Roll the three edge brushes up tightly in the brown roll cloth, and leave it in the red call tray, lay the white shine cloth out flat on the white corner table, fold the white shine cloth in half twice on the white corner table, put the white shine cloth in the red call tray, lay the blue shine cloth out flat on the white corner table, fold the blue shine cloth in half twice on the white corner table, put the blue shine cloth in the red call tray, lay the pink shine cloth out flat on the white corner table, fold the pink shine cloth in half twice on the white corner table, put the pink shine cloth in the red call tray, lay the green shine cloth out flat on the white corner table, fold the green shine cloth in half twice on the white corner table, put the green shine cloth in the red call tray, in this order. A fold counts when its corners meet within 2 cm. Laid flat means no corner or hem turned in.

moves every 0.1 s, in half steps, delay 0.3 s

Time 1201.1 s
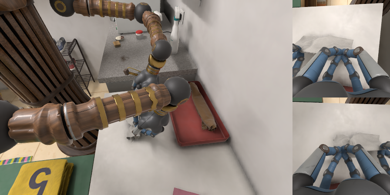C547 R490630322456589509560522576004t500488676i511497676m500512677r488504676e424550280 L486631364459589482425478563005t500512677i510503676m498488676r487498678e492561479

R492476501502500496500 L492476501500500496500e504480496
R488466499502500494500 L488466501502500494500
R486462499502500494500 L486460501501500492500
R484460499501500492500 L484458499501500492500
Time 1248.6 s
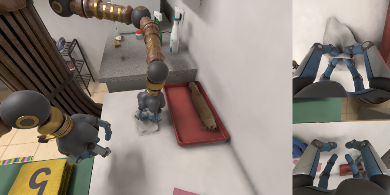C547 R454620300524596514560474576044t500468679i532500679m500532679r468500679e344546244 L498643349483599501575512564023t500525671i518500668m500482668r482500668e491559450

L502488502t500495500i494499499m501506498r506500499
L502488502t500495500i493499498m501507498
L502488502r506500498
L500490502t500498500i495498499m501505499r504501499
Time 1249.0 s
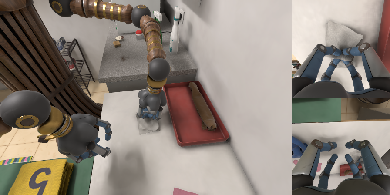C547 R454619300524596514560474576044t500468679i532500679m500532679r468500679e344546244 L499640349483599501575512564012t500519671i514502669m499487669r487500668e491557450

Lt500501502i499498501m501500501r500501502
Lt500503503i503497503m501496503r496501504
Lt500504504i505498504m501494504r494501505
Lt500504503i506498504m501494504r493500504
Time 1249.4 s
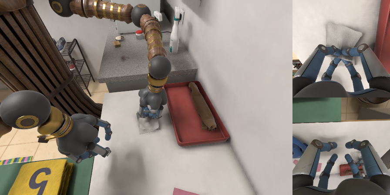C547 R454620300524596514560474576044t500468679i532500679m500532679r468500679e344546244 L499638349483599501575513564011t500518673i513502671m499487671r487499670e491557450

Lt500503502i506500503m501495503r494500503
Li504500503m501496503r496500503
Lt500502501i504500502m500497502r497500502
Li503500502m500497502r497500502
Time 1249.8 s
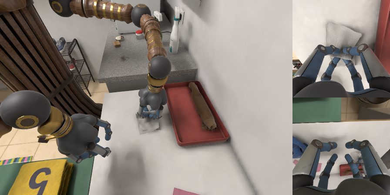C547 R454620300524596514560474576044t500468679i532500679m500532679r468500679e344546244 L499638349483599501575513564022t500522677i519500675m500481675r480500675e491557450

hold
Lt500506502i507500502m500492502r493500502
Lt500506501m500493501
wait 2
R501500518500502496500
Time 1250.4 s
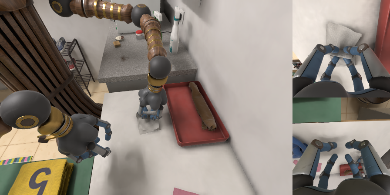C547 R454620300524596514560474576044t500468679i532500679m500532679r468500679e344546244 L499638349483599501575513564033t500527679i526500678m500474679r474500679e491557450

R505504536498504494500e518506501
R506506546496506494500e530504502
R505502532e522502500 L500498504
hold
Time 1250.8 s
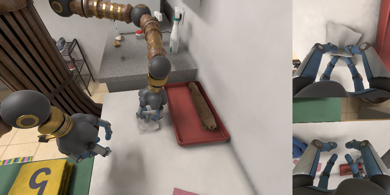C547 R455620302525596514561473575044t500468679i532500679m500532679r468500679e346547244 L499638349483599501575512564040t500530679i529500679m500470679r471500679e491556450

hold
hold
hold
hold
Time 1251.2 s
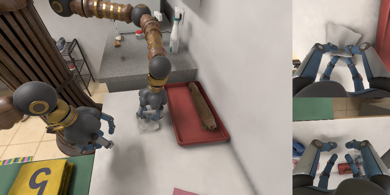C547 R456621307527596511562474574044t500468679i532500679m500532679r468500679e348547244 L500638349483599501575513564040t500530679i529500679m500470679r471500679e491557450

hold
R504502524498502496500
R508508546495506492500
R509512563495510490500
R512514573495510490500
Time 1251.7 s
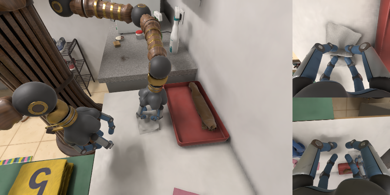C547 R456621307528595511562473574044t500468679i532500679m500532679r468500679e349547244 L499638349483599501575513564040t500530679i529500679m500470679r471500679e491557450

R514516575493510491500e571524510
R516518573495510490500e573524514
R518518569495508490500e574530518
R517518567495506492500
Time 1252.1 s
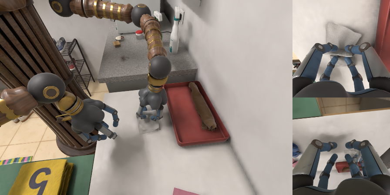C547 R459624321535594506565472571044t500468679i532500679m500532679r468500679e361552246 L499638349483599501575512564040t500530679i529500679m500470679r471500679e491557450

R519520567498506494500
R521520567498504494500
R521520563498504494500
R521518557498504494500
